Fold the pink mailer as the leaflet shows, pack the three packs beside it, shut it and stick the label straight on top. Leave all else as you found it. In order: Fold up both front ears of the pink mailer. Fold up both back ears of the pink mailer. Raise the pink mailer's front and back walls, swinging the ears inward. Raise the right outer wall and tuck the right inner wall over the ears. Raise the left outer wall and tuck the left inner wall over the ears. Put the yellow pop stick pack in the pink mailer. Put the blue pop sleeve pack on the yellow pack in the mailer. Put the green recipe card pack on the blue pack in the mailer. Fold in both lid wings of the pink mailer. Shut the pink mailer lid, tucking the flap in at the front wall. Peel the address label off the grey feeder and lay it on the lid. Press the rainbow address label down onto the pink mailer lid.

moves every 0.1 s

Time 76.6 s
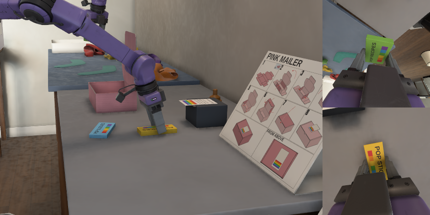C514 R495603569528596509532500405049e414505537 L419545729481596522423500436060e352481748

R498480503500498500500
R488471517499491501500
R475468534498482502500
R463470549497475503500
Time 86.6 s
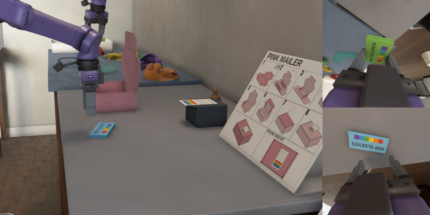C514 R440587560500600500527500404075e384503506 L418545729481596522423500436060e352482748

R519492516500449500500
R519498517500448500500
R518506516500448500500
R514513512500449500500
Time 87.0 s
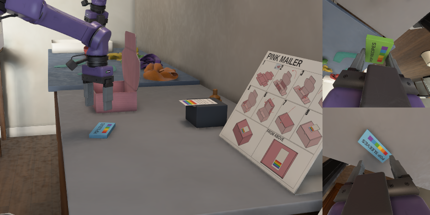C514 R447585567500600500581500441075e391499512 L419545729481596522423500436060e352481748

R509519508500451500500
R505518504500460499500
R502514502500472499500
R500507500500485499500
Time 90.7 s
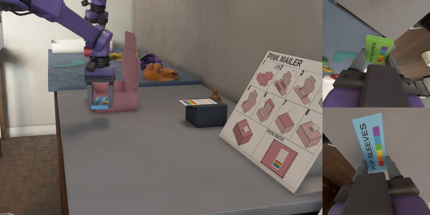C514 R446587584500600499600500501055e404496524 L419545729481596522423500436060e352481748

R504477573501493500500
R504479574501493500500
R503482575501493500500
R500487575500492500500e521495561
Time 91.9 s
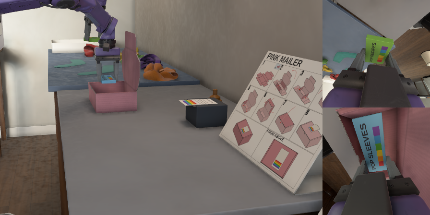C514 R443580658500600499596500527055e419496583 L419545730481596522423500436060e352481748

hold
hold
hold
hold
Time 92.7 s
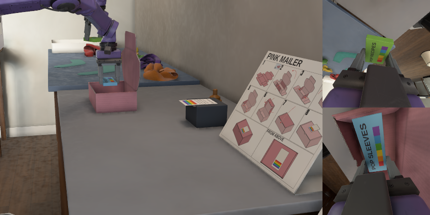C514 R444585659500600500596500527055e419499585 L418545729481596522423500436060e352481748

R500543500e500525507
R500536500e500523506
R499526500
R500515500
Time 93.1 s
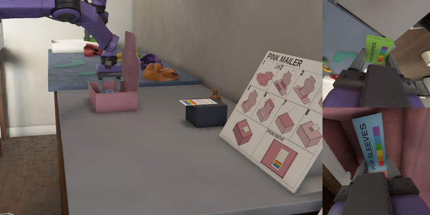C514 R444596659500600500596500527055e419506588 L419545729481596522423500436060e352481748

R500508500500499500516
R500503500
hold
hold
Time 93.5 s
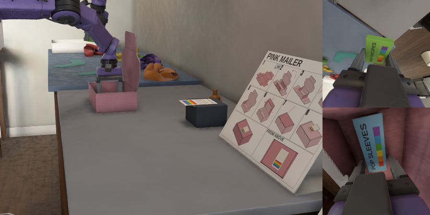C514 R444599659500600500596500528071e419508588 L419545729481596522423500436060e352481748

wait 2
R500481500
R500463500 L501499496
R500447500e501470489 L505498478500504500500
R498444497e500469486 L510498457500507500500
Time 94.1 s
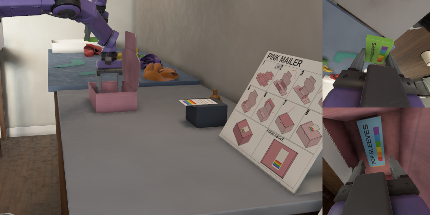C514 R444592660500600500596500528071e419502586 L419545729481596522423499436060e352481747

R494449483e501469475 L515507438500510499500
R489456467e500466460 L518519430500511499500
R483469450e499469446 L518530428499511499500
R478479441e496474438 L518536429499511500500
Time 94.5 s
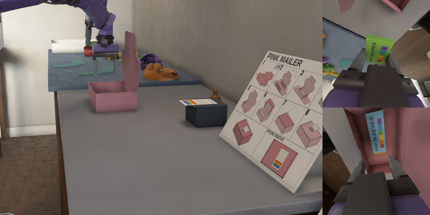C514 R441575651501600500596499528071e419491575 L424550707484596525415500447060e364480738

R476488436e493481436 L518539430499511500500
R475492434e489486435 L519540431500512499500
R475495434e485491435 L520541432500512499500
R476496436e481495437 L523542434500512499500
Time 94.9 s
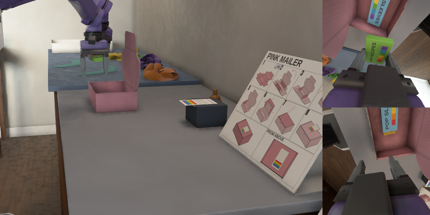C514 R433571630501600500596499528071e416485553 L430563684488596527409500458060e378487724

R480497449 L527543437500511499500
R486498464 L531543443500511499500
R492500481 L530534459499508499500
L525524478499506499500
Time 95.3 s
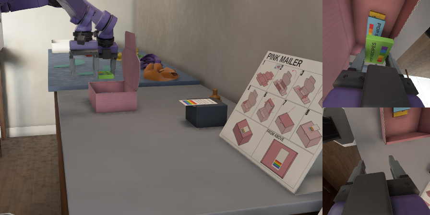C514 R428570617501600501596499528071e411485539 L438575666490595528405500468060e388497705

L516512493
Le502509496
hold
hold
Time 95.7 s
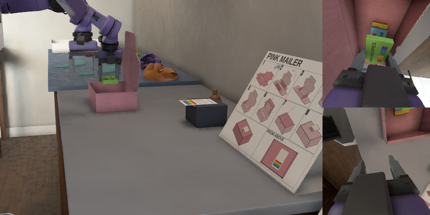C514 R427570616500600500596500528071e410485539 L443580662492596528404500472060e389501701

hold
hold
hold
hold
L501499500
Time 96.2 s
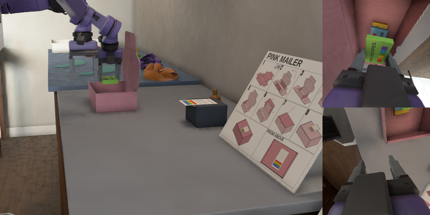C514 R427570616500600500596500528071e410485539 L443580662492596528404500472060e389502702

hold
hold
L500500500
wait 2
L500511500
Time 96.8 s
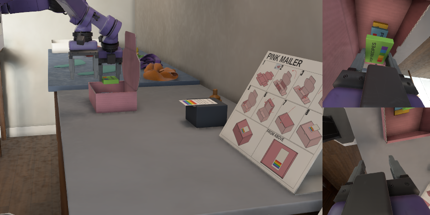C514 R427570616500600500596500528071e411485539 L443580662492596528404500472060e389502701

L500523500
L500533500
L500534500
L500530501e502520494
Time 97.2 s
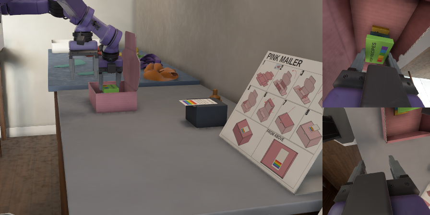C514 R427570615500600500596500528071e411485539 L443590662492596528404500472060e389506700

L499523500e500517498
L500514500
L500508500500500500516
hold
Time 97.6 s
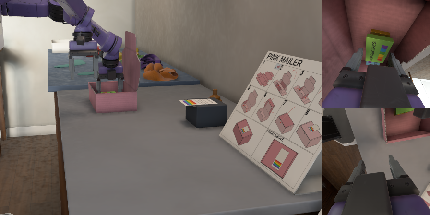C514 R427570616500600500596500528071e411485539 L443595662492596528404500472076e389511699

hold
hold
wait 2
R520486499508500502464 L500485500
R540473499516501505500 L500469500
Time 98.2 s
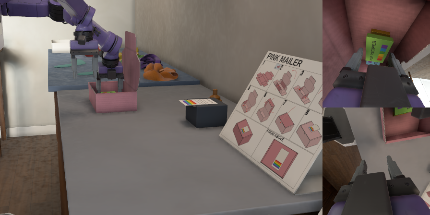C514 R430568616499600503596500528045e410485538 L444593662492596528404500472076e390511699

R561467499522501507500e491519473 L500455500
R570472499524500508500e497523483 L498452501499500500460
R575478501524500508500e505525497 L494451514495500499500
R578482504524500507500 L489451529491500498500
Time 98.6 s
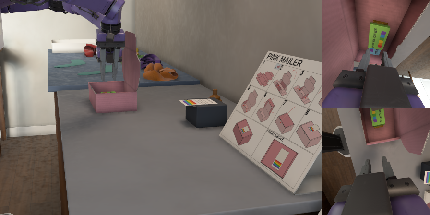C514 R453559615490595530596501528035e409491532 L443577664493596525404501472036e389501703

R578487507524501507500 L485451542487500497500e472472568
R574492511523500507500 L484453549485500497500e465480571
R556500512519501505500 L487454552485500497500e461486566
R534507513513500503500 L494456553485500497500e460491557
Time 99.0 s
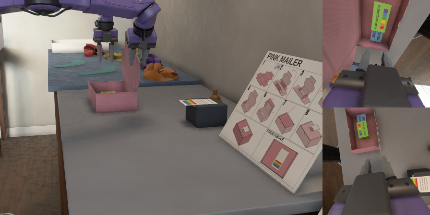C514 R476556618483583552596502528035e415499541 L438561680497600509404500472036e378493726

R515508509507501501500 L506458552485500497500e466496543
L518463551485500497500e475502530
L533471549486500496500e490508514
L542481545486500496500
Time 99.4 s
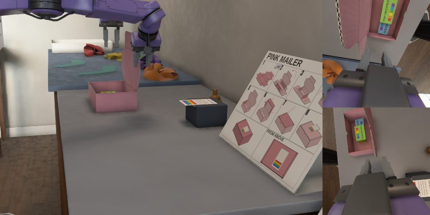C514 R478558619483581556596501528035e417502545 L445549697501600492404499473036e369492738

L538494533489499497500
L527503520492499498500
L514507508
L505504502
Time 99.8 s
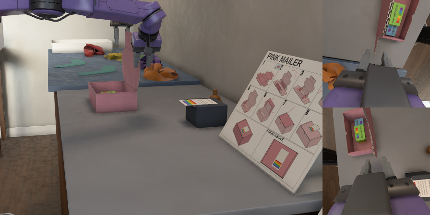C514 R478558619483581556596501527035e417502545 L454549703503598483404498472036e371496737

hold
hold
hold
R497510507501500501500 L502511497500501500500
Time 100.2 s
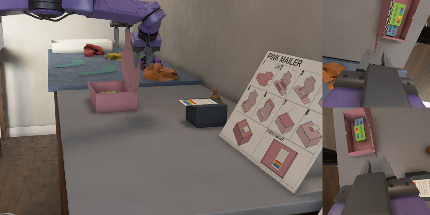C514 R478558619483581556596501527035e417502545 L454550703503598483404498472036e372496736

R495518512501501501495 L503522495500502500494
R493523515 L502528493
R495521514500501501481 L502525495500501500482
R496514510 L501517497
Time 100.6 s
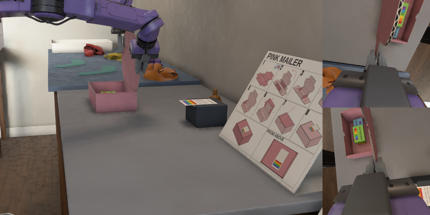C514 R476565624483581557596502527012e417505546 L455558702503598483404498474012e373499736

R498507505500500500488 L500509499500500500488
hold
R499501500500501500500 L499502499500498500500e498504502
R496501500500507500500 L497502498500492500500
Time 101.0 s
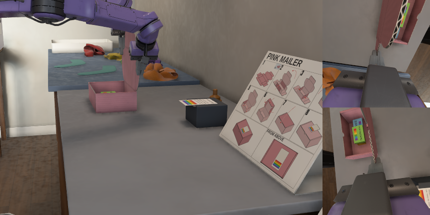C514 R476566625483581557597502526002e418505547 L455559701503598483404498473002e373500735

R492501499499516500500 L495502497500484500500
R485501499499529500500e483486462 L491502495500471500500
R480501500499539500500e479480459 L488502492501461500500
R477501503499545500500e479472466 L487502489501454500500
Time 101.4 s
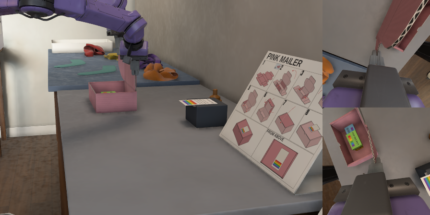C514 R471566624504581558600501492002e413501536 L452559700509599485418499443002e370498739

R476501506499546500500e483458483 L487502488500453500500
R478501508500542500500e489448503 L489502487500456500500
R481501510500537500500e494445519 L492502488500461500500
R484502510500532500500e497450529 L494502488500465500500
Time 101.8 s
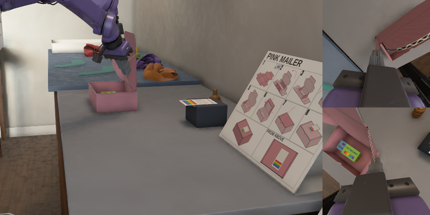C514 R464566626532581550584500446002e408486534 L448559696516598492455500411002e367492741

R485502510500530500500e501468526 L495502488500467499500
R485503511501532499500e507493519 L495502487500466498500e502488493
R485504513501535498500e513514515 L495503486500464497500
R486505515503538496500e518518525 L495503484500461495500
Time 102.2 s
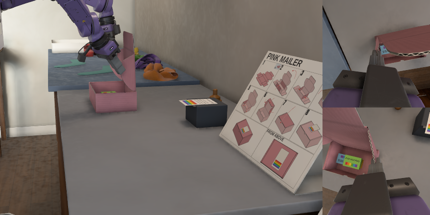C514 R460566629548580537562499421002e409480540 L446559692520598499487501401002e367488739

R487506518504541494500e521513541 L494505483499459493500
R487508517506539491500e519506553 L492506483499461489500
R487512513508529485500e517511548 L488510486500470483500
R486515507509518480500 L483513489503481478500
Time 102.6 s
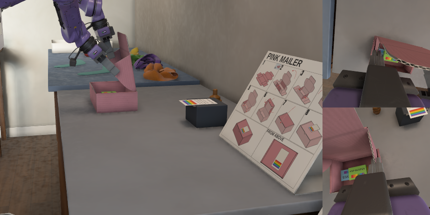C514 R454569635571569515520501402002e416484555 L443561687534593511534499406002e368481735

R487518501509508476500 L480516492505491476500
R488519498508502475500 L480518493506498476500
R490519495506497475500e510539513 L481519495508504477500e500503501
R493517495503494478500e507543502 L484517497508506481500e503509502
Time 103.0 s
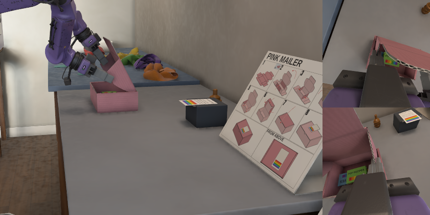C514 R450574634586548518518505402002e420493562 L438566685556581518536496407002e366478734

R496511496501495485500e504533497 L489511498506505488500
R498505498
L498501499501501499500
hold
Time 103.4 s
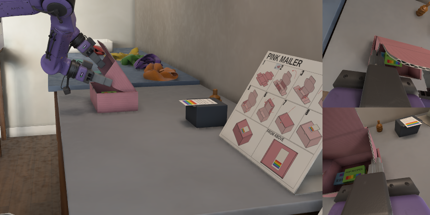C514 R449577633590537522523503403002e421501561 L435569685566573519531497405002e367480735

L500500500
R500500500501500499500
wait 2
L500500500500500500520
hold
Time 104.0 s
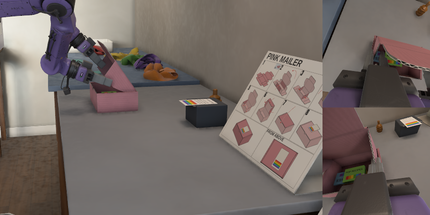C514 R449577633590537522523503403002e421501561 L435569685566573519531497405022e367480735

R500499500500500499500
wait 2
L497497500
L493492499
L487486498
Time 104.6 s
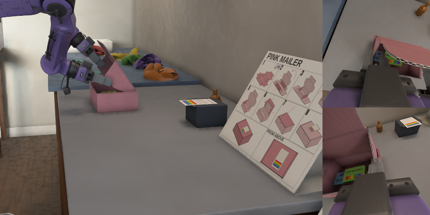C514 R449577633590537522523503403002e421501561 L434568684566573519531497405022e367480735

R500500500 L482481497500500501508
L480474509505508507500
L479466525512520516520e453479525
L486460533517532523500e445481529
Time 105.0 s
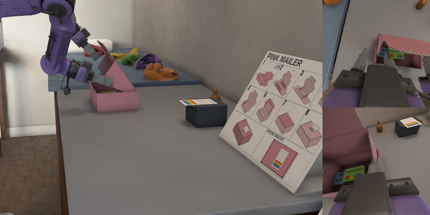C514 R449577633590537522523503403002e421501562 L427559689560578518519507402051e359474739

L495457531517538527500e453487522
L509456519516542527500e476492509
L522455507514543527500e500495496
L531456497512545526500e520496485
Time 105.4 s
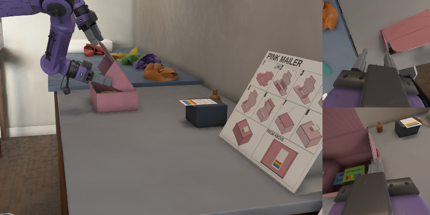C514 R449577633590536522523503403002e421502562 L430544695541591510468524408051e348471744

L534458492511545526520e535497475
L534467481509545524500e544500468
L532481467506543522500e552506460
L530496453502541520500e555513454
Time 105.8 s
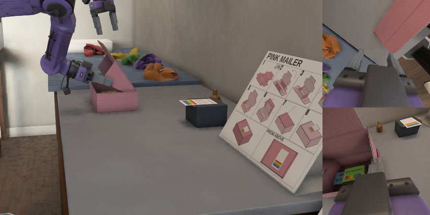C514 R449577633590536522523503403002e421501562 L441534688517598504422516439071e361470734

L529507445500538518500e555520448
L526516442499531514500e549524447
L522523442499523510500e541526449
L508527453499514505500
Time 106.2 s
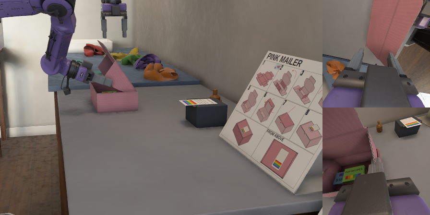C514 R449577633590537522523503403002e421502562 L450539669501600501405501470071e378478717

L491527469
L481526485
L480525494
L484527497
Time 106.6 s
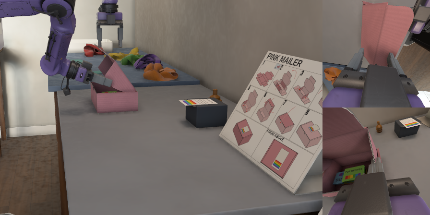C514 R449577633591536522522503403002e421502562 L445547663500600500403500474071e380480714

L487530497
L492531498
L497531500
L503527502e505515501
